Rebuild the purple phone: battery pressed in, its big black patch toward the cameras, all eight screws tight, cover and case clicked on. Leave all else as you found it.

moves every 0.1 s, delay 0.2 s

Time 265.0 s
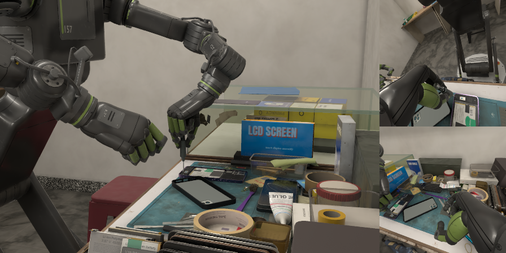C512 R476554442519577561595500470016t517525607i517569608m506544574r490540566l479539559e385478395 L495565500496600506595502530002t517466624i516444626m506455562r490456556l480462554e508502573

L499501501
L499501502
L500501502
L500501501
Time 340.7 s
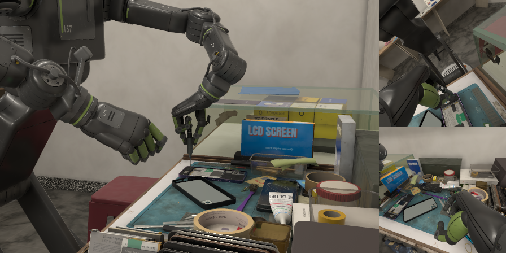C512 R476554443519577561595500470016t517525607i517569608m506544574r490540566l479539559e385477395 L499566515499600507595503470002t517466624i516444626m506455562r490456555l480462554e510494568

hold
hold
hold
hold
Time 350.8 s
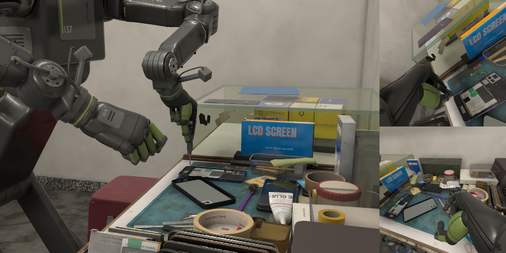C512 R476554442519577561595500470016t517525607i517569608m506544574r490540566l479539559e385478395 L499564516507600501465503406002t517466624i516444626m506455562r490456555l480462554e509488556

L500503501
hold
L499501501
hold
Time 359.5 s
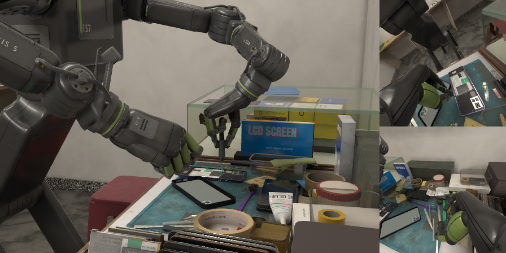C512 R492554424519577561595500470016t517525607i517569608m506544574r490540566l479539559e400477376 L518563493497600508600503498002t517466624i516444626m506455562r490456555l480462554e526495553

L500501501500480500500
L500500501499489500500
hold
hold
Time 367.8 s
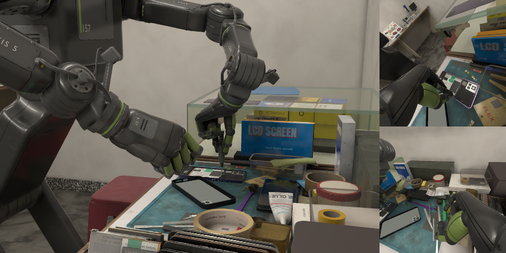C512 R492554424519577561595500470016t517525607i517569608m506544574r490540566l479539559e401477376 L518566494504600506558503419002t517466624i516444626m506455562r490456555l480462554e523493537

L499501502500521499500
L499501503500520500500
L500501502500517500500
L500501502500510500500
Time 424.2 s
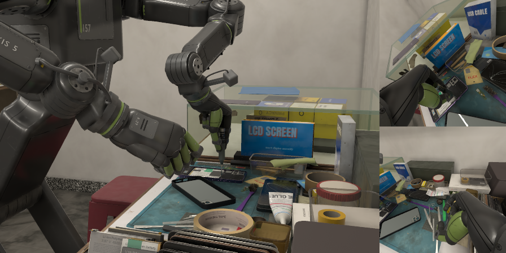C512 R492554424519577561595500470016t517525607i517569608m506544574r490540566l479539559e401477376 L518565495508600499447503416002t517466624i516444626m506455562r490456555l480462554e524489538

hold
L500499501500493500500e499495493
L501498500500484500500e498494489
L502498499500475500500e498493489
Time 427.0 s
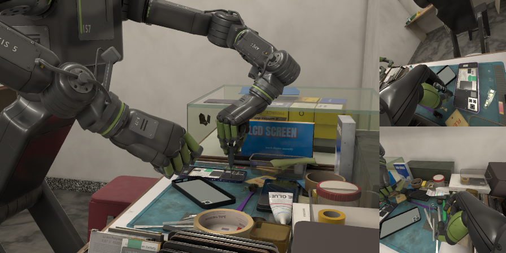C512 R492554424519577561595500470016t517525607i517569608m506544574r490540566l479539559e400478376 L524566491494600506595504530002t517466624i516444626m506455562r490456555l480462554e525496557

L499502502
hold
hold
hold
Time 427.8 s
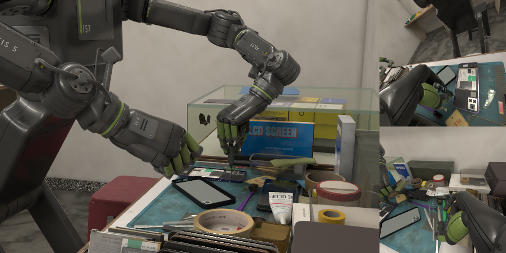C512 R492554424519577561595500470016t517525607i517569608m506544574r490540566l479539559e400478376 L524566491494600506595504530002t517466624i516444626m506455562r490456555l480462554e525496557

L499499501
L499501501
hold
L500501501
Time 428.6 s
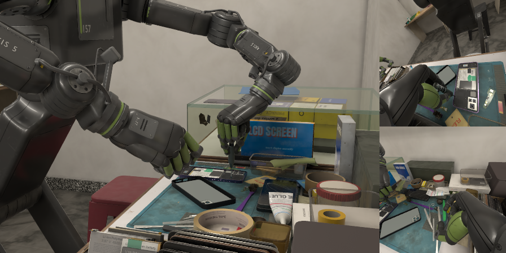C512 R492554424519577561595500470016t517525607i517569608m506544574r490540566l479539559e400478376 L524566491494600506595504530002t517466624i516444626m506455562r490456555l480462554e525496557

hold
L499501502500506500500
L499501502500513500500
L499501501500518500500
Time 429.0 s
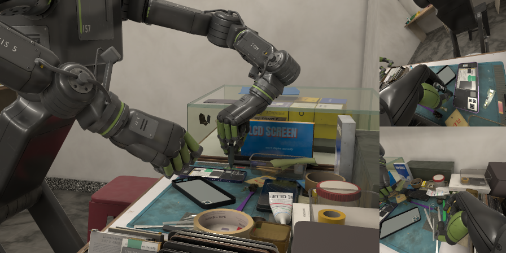C512 R492554424519577561595500470016t517525607i517569608m506544574r490540566l479539559e400478376 L524566491494600507596504527002t517466624i516444626m506455562r490456555l480462554e525496557

L499501501500521499500
L499501502500522499500
L498501503500523500500
L499501502500523500500
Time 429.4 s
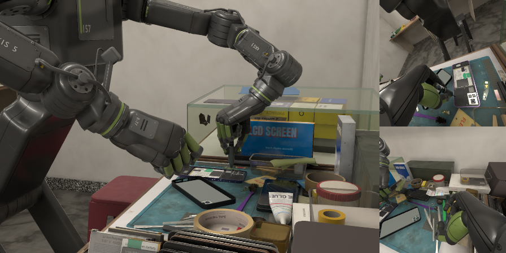C512 R492554424519577561595500470016t517525607i517569608m506544574r490540566l479539559e400478376 L524566491497600507600503502002t517466624i516444626m506455562r490456555l480462554e525496551

L499501502500523500500
L499501502500522500500
L499501502500522500500
L499501502500523500500
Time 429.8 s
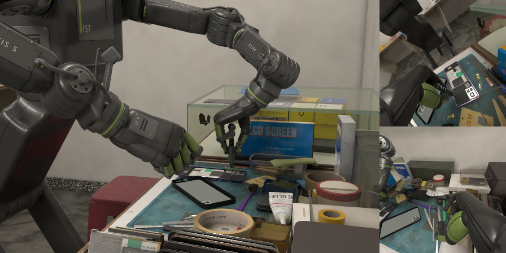C512 R492554424519577561595500470016t517525607i517569608m506544574r490540566l479539559e400478376 L523566492499600508594503466002t517466624i516444626m506455562r490456555l480462554e524495541

L499501502500523500500
L499501502500522500500
L499501502500522500500
L499501502500520500500
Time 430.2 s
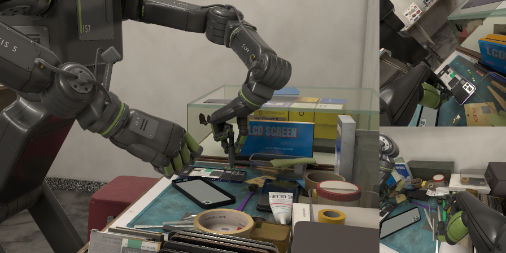C512 R492554424519577561595500470016t517525607i517569608m506544574r490540566l479539559e400478376 L523566492501600508580503441002t517466624i516444626m506455562r490456555l480462554e523494537

L499501502500516500500
L499501502500510500500
hold
hold
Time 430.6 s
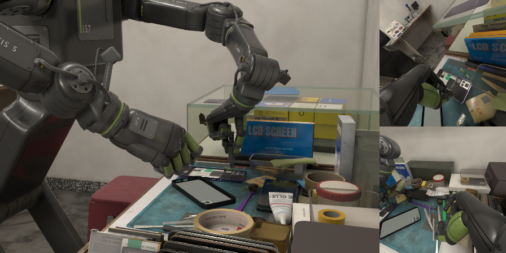C512 R492554424519577561595500470016t517525607i517569608m506544574r490540566l479539559e400478376 L523566492503600507562503422002t517466624i516444626m506455562r490456555l480462554e522493534

hold
hold
hold
hold
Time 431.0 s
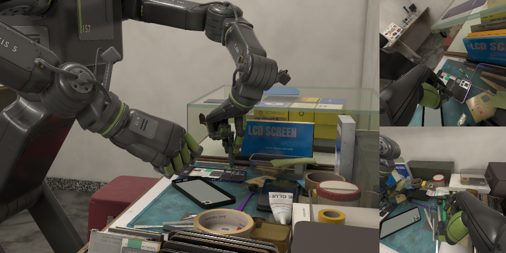C512 R492554424519577561595500470016t517525607i517569608m506544574r490540566l479539559e400478376 L523566492503600507561503421002t517466624i516444626m506455562r490456555l480462554e522492534

hold
hold
hold
L500501502500506500500
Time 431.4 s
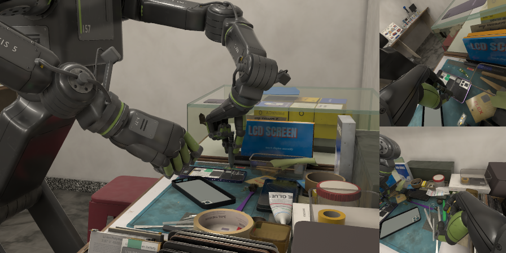C512 R492554424519577561595500470016t517525607i517569608m506544574r490540566l479539559e400478376 L523566492503600507561503421002t517466624i516444626m506455562r490456555l480462554e522492534

L499501502500513499500
L499501502500518499500
L499501502500521500500
L499501502500523501500
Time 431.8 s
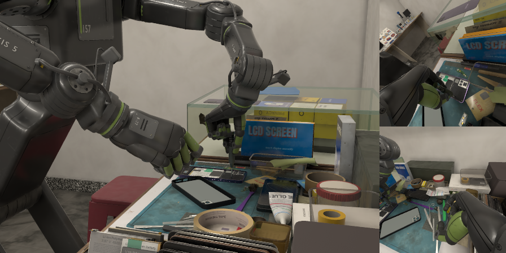C512 R492554424519577561595500470016t517525607i517569608m506544574r490540566l479539559e400478376 L523566492505600506548503412002t517466624i516444626m506455562r490456555l480462554e522491533

L499501502500523500500
L499501502500522500500
L499501502500522500500
L500501502500523500500
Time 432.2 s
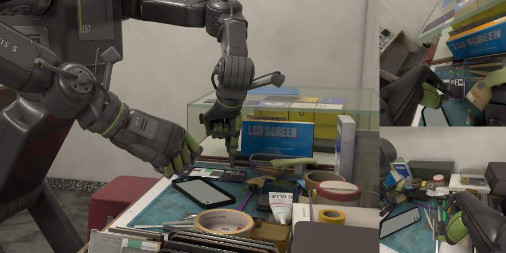C512 R492554424519577561595500470016t517525607i517569608m506544574r490540566l479539559e400478376 L523566493507600505517503401002t517466624i516444626m506455562r490456555l480462554e522489532

L500501503500523500500
L499501502500523500500
L500501502500522500500
L500501502500522500500
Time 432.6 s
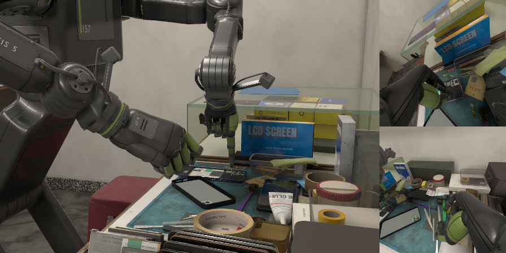C512 R492554424519577561595500470016t517525607i517569608m506544574r490540566l479539559e401478376 L524566493508600502483503401002t517466624i516444626m506455562r490456555l480462554e523485532

L500501502500522500500
L500500502500520500500
L499501502500516500500
L499500502500509500500
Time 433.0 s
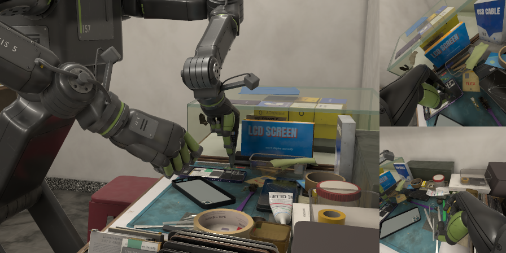C512 R492554424519577561595500470016t517525607i517569608m506544574r490540566l479539559e401478376 L524566493509600500457503410002t517466624i516444626m506455562r490456555l480462554e523483533

hold
hold
hold
hold
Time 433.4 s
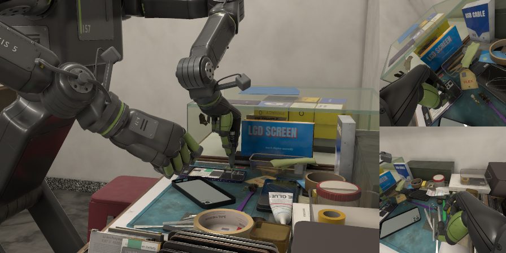C512 R492554424519577561595500470016t517525607i517569608m506544574r490540566l479539559e401478376 L524566493508600499447504415002t517466624i516444626m506455562r490456555l480462554e524481533

hold
hold
L500498501
L500495501
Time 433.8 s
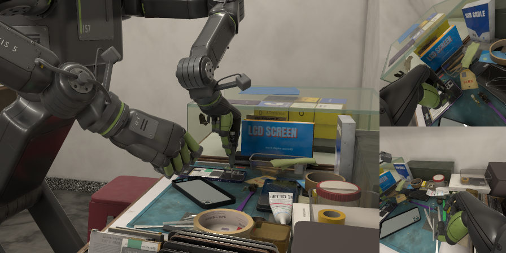C512 R492554424519577561595500470016t517525607i517569608m506544574r490540566l479539559e400478376 L524566493508600499447504415002t517466624i516444626m506455562r490456555l480462554e524481533

L500493501
L499493501500499500500
L499495501500493500500
L500497501500485500500
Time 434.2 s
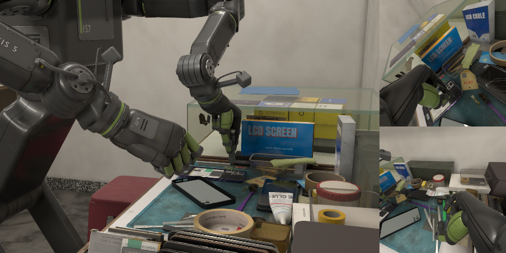C512 R492554424519577561595500470016t517525607i517569608m506544574r490540566l479539559e400478376 L524564493508600499447504415002t517466624i516444626m506455562r490456555l480462554e524480534

L500498500500475500500
L499498499500466500500
L498498499500457500500
L499499500500450500500
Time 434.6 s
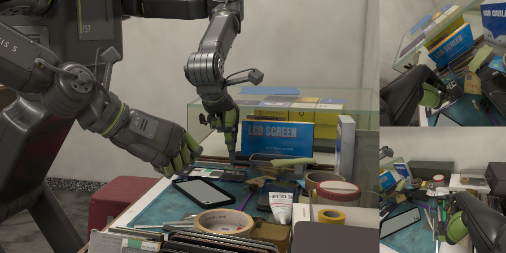C512 R492554424519577561595500470016t517525607i517569608m506544574r490540566l479539559e400478376 L524564493508600502473504404002t517466624i516444626m506455562r490456555l480462554e523482533

L499499500500446500500
L499499500499445500500
L500499500499446499500
L500500500500446499500
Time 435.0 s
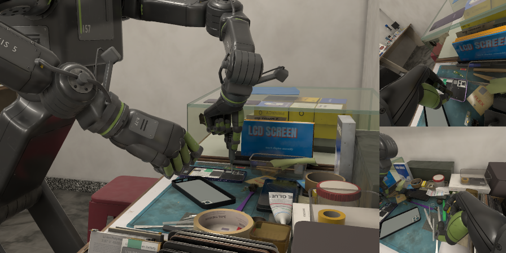C512 R492554424519577561595500470016t517525607i517569608m506544574r490540566l479539559e400478376 L523563492505600507546504411002t517466624i516444626m506455562r490456555l480462554e522489532

L500500500500446500500
L501500500500447500500
L501501500499453500500
L500501501499462500500
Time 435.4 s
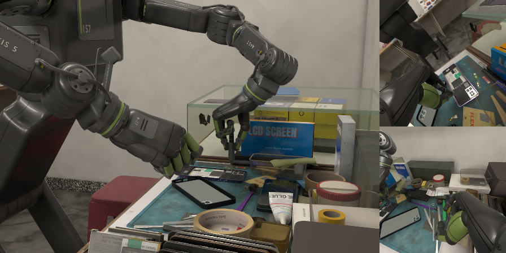C512 R492554424519577561595500470016t517525607i517569608m506544574r490540566l479539559e400478376 L524564491499600509596504472002t517466624i516444626m506455562r490456555l480462554e524494541

L500500501500471500500e502499525
L500499501500479500500
L500499500499489499500
L499499501
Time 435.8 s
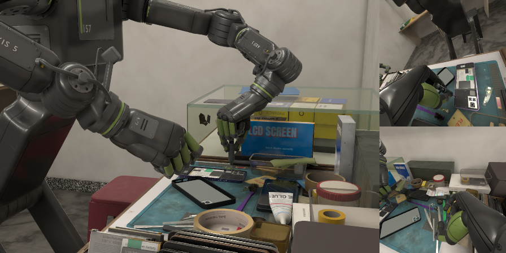C512 R492554424519577561595500470016t517525607i517569608m506544574r490540566l479539559e400478376 L524564491494600507597504525002t517466624i516444626m506455562r490456555l480462554e526496555

hold
hold
L499501501
L499503502
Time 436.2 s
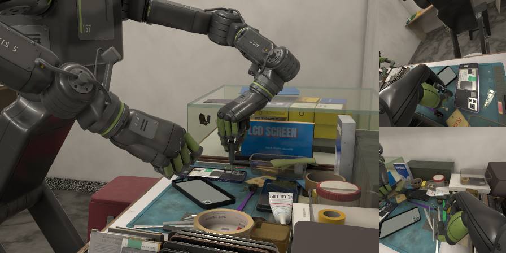C512 R492554424519577561595500470016t517525607i517569608m506544574r490540566l479539559e400478376 L524564491495600506595503531002t517466624i516444626m506455562r490456555l480462554e526495558

L499504502
L500503501
hold
L499500501
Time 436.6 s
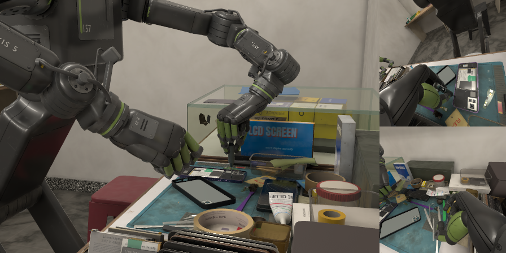C512 R492554424519577561595500470016t517525607i517569608m506544574r490540566l479539559e400478376 L524566491495600506595503530002t517466624i516444626m506455562r490456555l480462554e526496558

L499501501
hold
hold
L499501502500507500500
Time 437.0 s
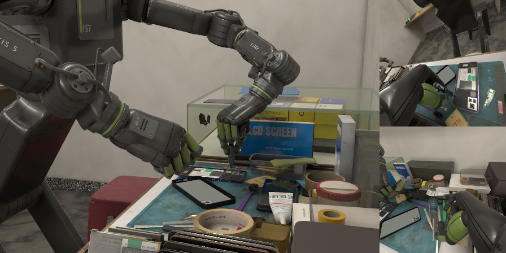C512 R492554424519577561595500470016t517525607i517569608m506544574r490540566l479539559e400478376 L524566491495600506595503530002t517466624i516444626m506455562r490456555l480462554e525496558

L499501502500513500500
L499501502500518500500
L499501502500521500500
L498501502501523500500
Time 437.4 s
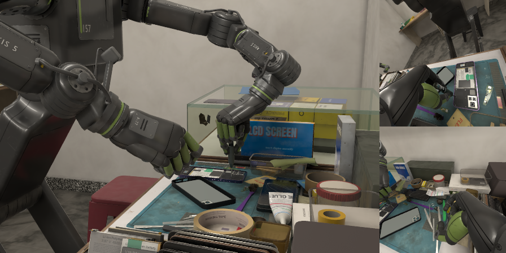C512 R492554424519577561595500470016t517525607i517569608m506544574r490540566l479539559e401478376 L524566491495600506598503518002t517466624i516444626m506455562r490456555l480462554e525496555

L498501502501523500500
L499501502500522500500
L499501502500522500500
L499501502500523500500
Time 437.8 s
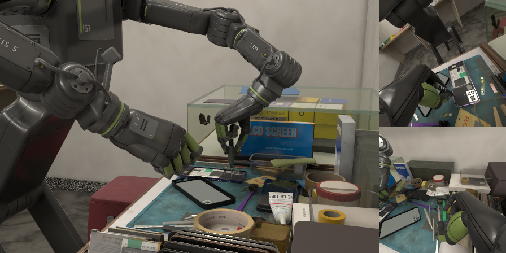C512 R492554424519577561595500470016t517525607i517569608m506544574r490540566l479539559e401478376 L524566491498600508598503482002t517466624i516444626m506455562r490456555l480462554e524495545

L499501502500523500500
L499501502500522500500
L499501502500522500500
L499501503500523500500
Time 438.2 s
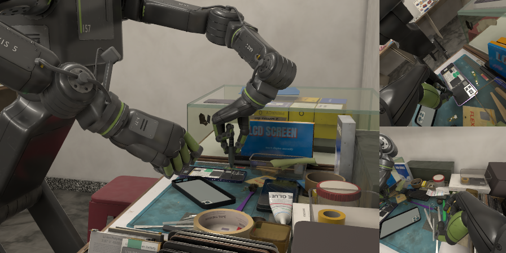C512 R492554424519577561595500470016t517525607i517569608m506544574r490540566l479539559e401478376 L523566492500600508589503454002t517466624i516444626m506455562r490456555l480462554e524495540

L499501502500523500500
L499501502500520500500
L499501502500516500500
L499501502500509500500
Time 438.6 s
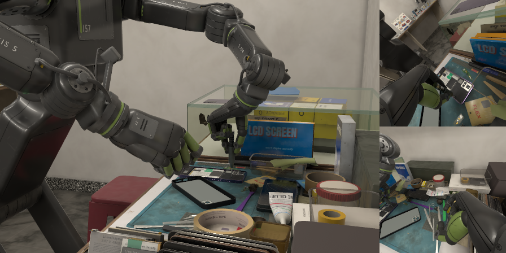C512 R492554424519577561595500470016t517525607i517569608m506544574r490540566l479539559e401478376 L523566492503600507567503426002t517466624i516444626m506455562r490456555l480462554e522493535

hold
hold
hold
hold
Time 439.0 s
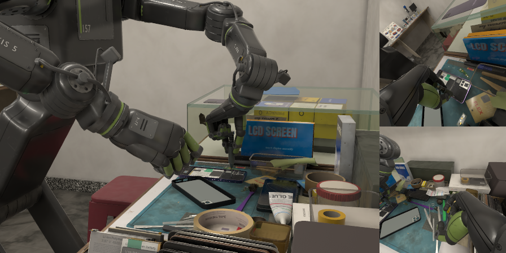C512 R492554424519577561595500470016t517525607i517569608m506544574r490540566l479539559e401478376 L523566492504600507561503421002t517466624i516444626m506455562r490456555l480462554e522492534

hold
hold
hold
hold
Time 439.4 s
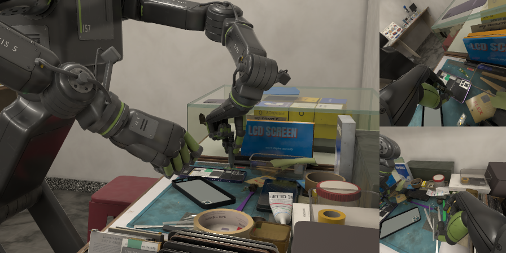C512 R492554424519577561595500470016t517525607i517569608m506544574r490540566l479539559e401478376 L523566492504600507561503421002t517466624i516444626m506455562r490456555l480462554e522492534

hold
L499501502500507500500
L499501502500514500500
L499501502500519500500
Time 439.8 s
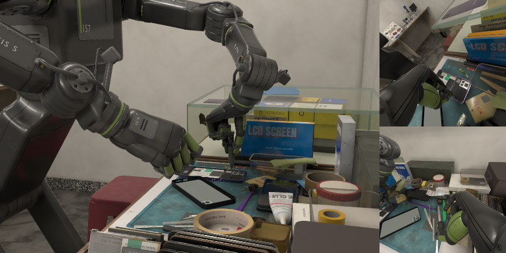C512 R492554424519577561595500470016t517525607i517569608m506544574r490540566l479539559e401478376 L523566492504600507561503421002t517466624i516444626m506455562r490456555l480462554e522492534

L499501502500521500500
L499501502500522500500
L499501502500522500500
L499501502500523500500
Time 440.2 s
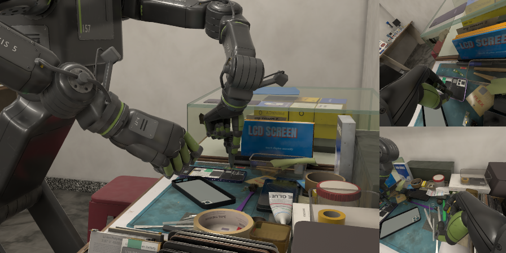C512 R492554424519577561595500470016t517525607i517569608m506544574r490540566l479539559e401478376 L523566492506600506536503407002t517466624i516444626m506455562r490456555l480462554e522491532

L499501502500523500500
L500500502500522500500
L500501502500522500500
L499501502500523500500
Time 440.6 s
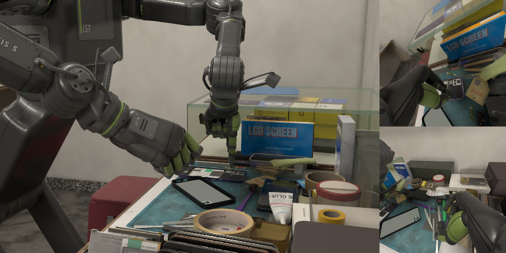C512 R492554424519577561595500470016t517525607i517569608m506544574r490540566l479539559e401478376 L524566493508600503500503400002t517466624i516444626m506455562r490456555l480462554e522487532

L499500502500523500500
L500500502500522500500
L500500502500521500500
L500500502500519500500
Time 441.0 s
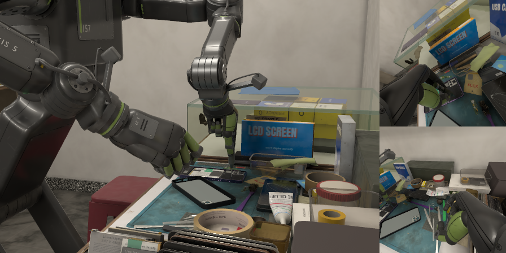C512 R492554424519577561595500470016t517525607i517569608m506544574r490540566l479539559e401478376 L524566493508600501467503406002t517466624i516444626m506455562r490456555l480462554e523484532

L500500502500516500500
L499500502500509500500
L499500501500503500500
hold
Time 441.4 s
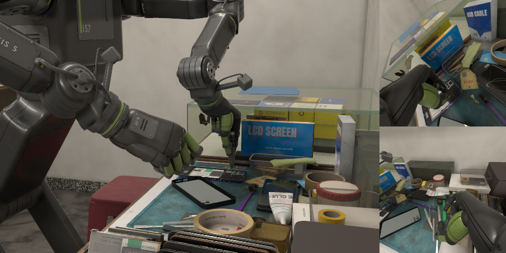C512 R492554424519577561595500470016t517525607i517569608m506544574r490540566l479539559e401478376 L524566493508600499447503415002t517466624i516444626m506455562r490456555l480462554e524481533

hold
hold
hold
hold
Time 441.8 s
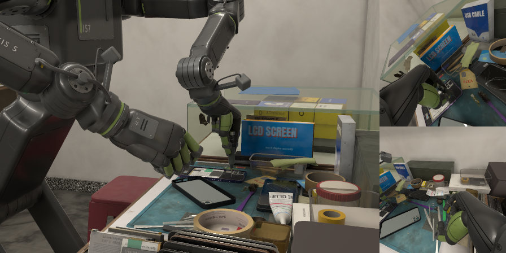C512 R492554424519577561595500470016t517525607i517569608m506544574r490540566l479539559e401478376 L524566493508600499446503416002t517466624i516444626m506455562r490456555l480462554e524481533

hold
hold
hold
hold
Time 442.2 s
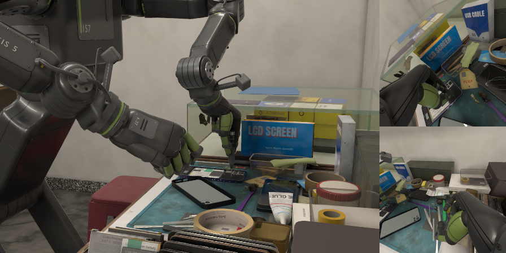C512 R492554424519577561595500470016t517525607i517569608m506544574r490540566l479539559e401478376 L524566493508600499446503416002t517466624i516444626m506455562r490456555l480462554e524481533

L500500502500501500500
L500500502500505500500
L499500502500510500500
L499500501500515500500
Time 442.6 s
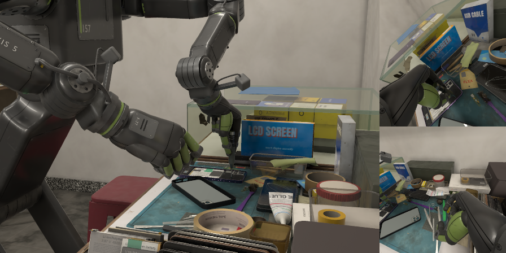C512 R492554424519577561595500470016t517525607i517569608m506544574r490540566l479539559e401478376 L524566493508600499445503417002t517466624i516444626m506455562r490456555l480462554e524481534

L500500501500517500500e502498506
L500500502500518500500e503503511
L500500502500518500500
L500500501500519500500e503502512
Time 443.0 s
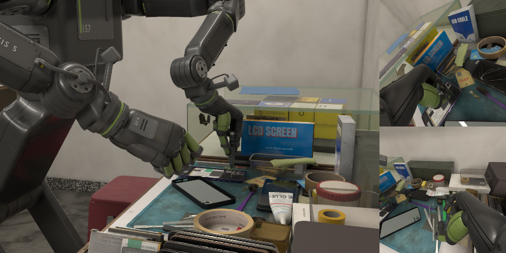C512 R492554424519577561595500470016t517525607i517569608m506544574r490540566l479539559e401478376 L524566493508600497425503433002t517466624i516444626m506455562r490456555l480462554e525480537

L500500501500518500500e503506515
L500500502500516500500e503509517
L500500501500513500500e503509516
L500500501500508500500
